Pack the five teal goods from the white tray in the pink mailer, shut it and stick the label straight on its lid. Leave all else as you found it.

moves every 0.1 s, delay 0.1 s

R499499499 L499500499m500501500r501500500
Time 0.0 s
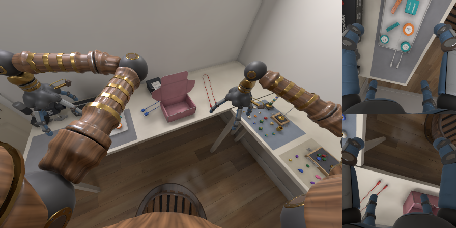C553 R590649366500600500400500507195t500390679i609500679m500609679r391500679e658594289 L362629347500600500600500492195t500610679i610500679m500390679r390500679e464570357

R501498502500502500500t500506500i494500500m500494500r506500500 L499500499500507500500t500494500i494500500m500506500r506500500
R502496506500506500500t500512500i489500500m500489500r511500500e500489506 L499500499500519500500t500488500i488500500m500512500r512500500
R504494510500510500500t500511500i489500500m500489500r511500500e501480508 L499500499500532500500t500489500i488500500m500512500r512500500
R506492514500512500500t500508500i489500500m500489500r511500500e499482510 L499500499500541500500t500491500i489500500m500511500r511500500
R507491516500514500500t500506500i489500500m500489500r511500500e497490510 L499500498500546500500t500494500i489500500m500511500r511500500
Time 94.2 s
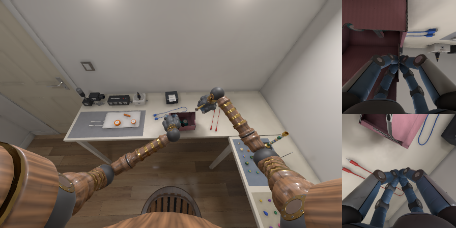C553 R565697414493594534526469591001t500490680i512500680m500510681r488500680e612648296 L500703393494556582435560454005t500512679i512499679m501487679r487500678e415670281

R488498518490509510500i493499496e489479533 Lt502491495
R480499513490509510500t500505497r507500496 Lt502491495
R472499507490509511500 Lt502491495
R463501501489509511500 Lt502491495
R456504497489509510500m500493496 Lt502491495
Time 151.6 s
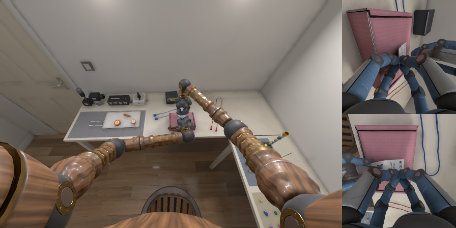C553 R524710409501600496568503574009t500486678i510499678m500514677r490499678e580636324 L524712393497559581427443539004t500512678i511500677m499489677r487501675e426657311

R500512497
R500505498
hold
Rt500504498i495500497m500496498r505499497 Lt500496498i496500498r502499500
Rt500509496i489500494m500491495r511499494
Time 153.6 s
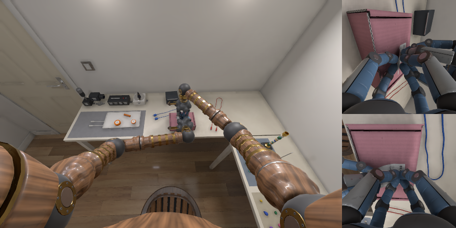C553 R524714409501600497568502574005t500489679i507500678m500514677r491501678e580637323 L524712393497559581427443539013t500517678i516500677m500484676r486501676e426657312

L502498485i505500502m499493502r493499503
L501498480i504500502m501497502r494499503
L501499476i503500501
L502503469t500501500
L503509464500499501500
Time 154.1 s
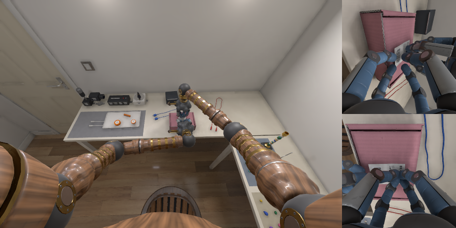C553 R524714409501600497567502574006t500488679i507500678m500514677r491501678e580637323 L525711383498559581427443539025t500522679i522500679m500477679r478500678e424660307

R501503494500500500500t500510495i488500493m500491495r512499493 L503521472r499500500
R502502489501500500500t500511494i486500491m500489493r514499491 L502530487
R502503485501500500500 L500527500
R501503483501500500500 L500516507
R500503481501500500500i485498491r514498492 L499506506
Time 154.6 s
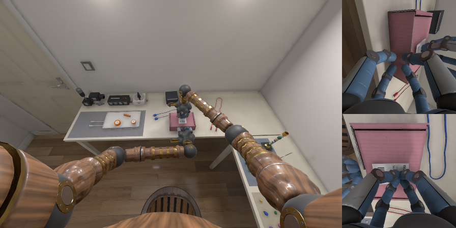C553 R524714406500600499567501574005t500490678i508502678m500515677r491502678e582640320 L526722374496559581428443538026t500523679i523500679m500477679r478500679e427663302

R500503480501500500500
R500503480501500500500
R500502481501500499500
R500502484501500499500e505505492
R500500488 L499499498
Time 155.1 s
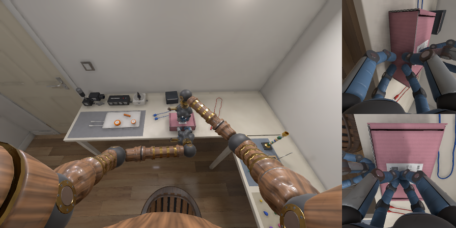C553 R524715397500600502568498574005t500490678i508502678m500515677r491502678e587647312 L526724376496559581428443539026t500523679i523500679m500477679r477500679e427663302

R502490492500500500500 L499497491
R506479497500500501500i486498491 L498494484t500503500i503500500m500497499r497500500
R521474501502499503500t500503497i493498495m500494496r506498495 L492488480t500509500i509500500m500491499r491500500
R538477503504499506500t500491500i508498499m500505500r492498499e528502485 L485484479m500491500
R548482503505499508500t500486501i518499500m500512501r482499501e533504478 L480482480
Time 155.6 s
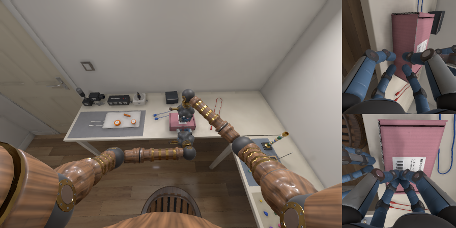C553 R531707395497600505567498574007t500488678i508501678m500515677r491501678e596649305 L523721369497559581428443539036t500528679i527500678m500473678r473500678e422663300

R552485504505499509500t500486501i519499501m500513502r482499502e530505475 L477481482
R551487504505500508500i514500502m500509502e526505476 L476482485
R547488503504500507500t500496500 L477483487
R536490503503499506500r498500500 L482486489
R524493502502499504500 L487490493
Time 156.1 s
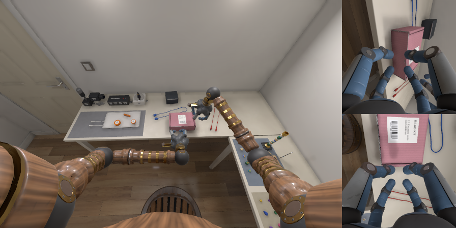C553 R555700398483597514566501575034t500473679i527500679m500527679r473500679e608652294 L512712361497559581428443539044t500532679i531500679m500468679r469500679e410660301

R512497500 L492495496
L497498499500499500500
R499499499
hold
R499499499501500500500
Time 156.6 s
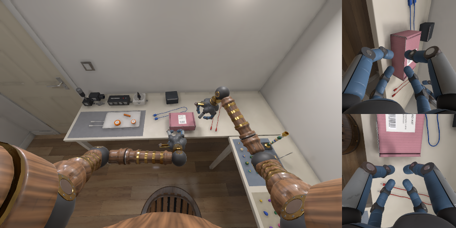C553 R562698398479597515566502575035t500473679i527500679m500527679r472500679e611652291 L509709360496559581427443538044t500532679i531500679m500468679r469500679e407659301

hold
hold
hold
hold
hold
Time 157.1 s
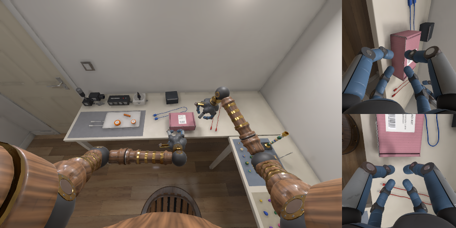C553 R562698398479596516566502575035t500473679i527500679m500527679r472500679e610653291 L509709360496559581427443538044t500532679i531500679m500468679r469500679e408659301

hold
hold
hold
hold
hold
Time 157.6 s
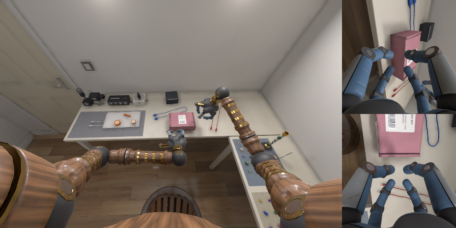C553 R562698398479596516566502575035t500473679i527500679m500527679r472500679e610653291 L509709360496559581427443538044t500532679i531500679m500468679r469500679e408659301

done
